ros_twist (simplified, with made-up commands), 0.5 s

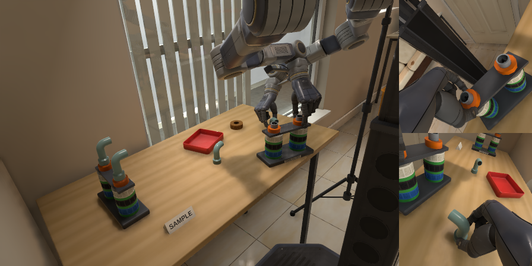R 366 -197 29, -36 6 -93, 17 99 0, 9, tips 15 30 124, 16 62 126, 7 45 63, -10 42 57, -21 41 51. L 200 -132 130, -1 0 -100, 85 -53 -1, 19, tips 20 -23 124, 17 -70 125, 6 -45 63, -10 -43 56, -22 -42 51. Base. Camera -208 634 534, 70 -54 -46, -65 -76 -9

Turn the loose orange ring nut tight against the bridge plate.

right_twist: {linear: {x: 0.000, y: 0.000, z: 0.000}, angular: {x: 0.00, y: 0.00, z: 0.00}}
right_gripper: {position: 0.000}
right_thumb: {thumb_x: 0.000, thumb_y: 0.000, thumb_z: 0.000}
right_index: {index_x: 0.000, index_y: 0.000, index_z: 0.000}
right_middle: {middle_x: 0.000, middle_y: 0.000, middle_z: 0.000}
right_ring: {ring_x: 0.000, ring_y: 0.000, ring_z: 0.000}
right_little: {little_x: 0.000, little_y: 0.000, little_z: 0.000}
left_twist: {linear: {x: 0.001, y: 0.000, z: 0.017}, angular: {x: -0.01, y: 0.00, z: 0.33}}
left_gripper: {position: 0.023}
left_thumb: {thumb_x: 0.010, thumb_y: 0.067, thumb_z: 0.020}
left_index: {index_x: -0.011, index_y: -0.068, index_z: 0.024}
left_middle: {middle_x: 0.000, middle_y: 0.000, middle_z: 0.000}
left_ring: {ring_x: 0.000, ring_y: 0.000, ring_z: 0.000}
left_little: {little_x: 0.000, little_y: 0.000, little_z: 0.000}
cmd_vel: {linear: {x: 0.000, y: 0.000}, angular: {z: 0.000}}
